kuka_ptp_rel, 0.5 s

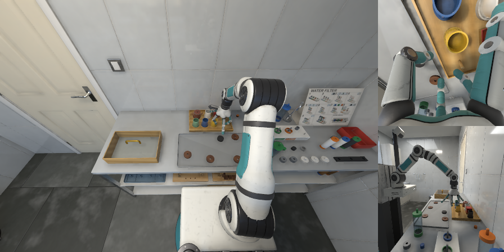R joints 6 40 91 0 49 69, 649 -62 106, 1 0 -100, 26 -97 0, 60, tips 0 -38 146, 113 -37 129, 22 31 147, -23 31 146, -108 -35 134. Torso joints 699. Base. Camera 20 186 820, 64 -1 -77, -1 -100 0

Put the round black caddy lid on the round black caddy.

PTP_REL {A1 1.16, A2 -6.11, A3 16.70, A4 -0.21, A5 -10.58, A6 5.10}
GRIP(60.1)
SET_little({little_x -3.6, little_y -0.2, little_z -3.3})
